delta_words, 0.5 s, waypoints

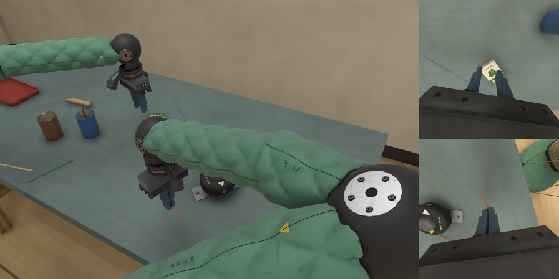R -138 656 586, 0 100 -1, -73 0 -68, 2. L -264 617 980, 2 100 6, -67 -3 74, 30. Camera 742, -3 62 79, 100 5 0

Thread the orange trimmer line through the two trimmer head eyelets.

R right 9 up 3 away 70 cw 17 close 2 L left 20 up 4 near 51 tipnear 3 cw 15 tipleft 1
